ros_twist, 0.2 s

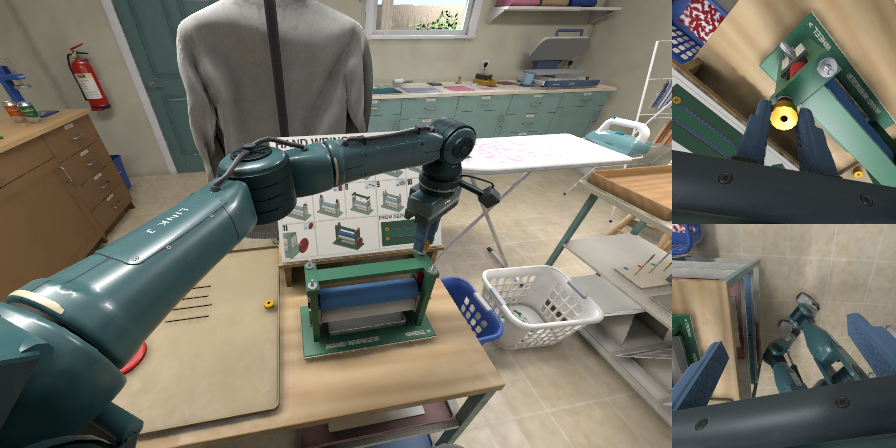R 337 -300 355, 0 0 -100, -69 -72 0, 110. L 569 17 220, 0 -1 -100, -90 44 0, 24. Base. Head 21 36. Camera 111 32 576, 75 29 -59, 36 -93 0

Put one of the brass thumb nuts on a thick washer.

right_twist: {linear: {x: 0.000, y: 0.000, z: 0.000}, angular: {x: 0.00, y: 0.00, z: 0.00}}
right_gripper: {position: 0.110}
left_twist: {linear: {x: 0.000, y: 0.000, z: -0.025}, angular: {x: 0.00, y: 0.00, z: 0.00}}
left_gripper: {position: 0.001}
cmd_vel: {linear: {x: 0.000, y: 0.000}, angular: {z: 0.00}}
head: {pan: 0.00, tilt: 0.00}
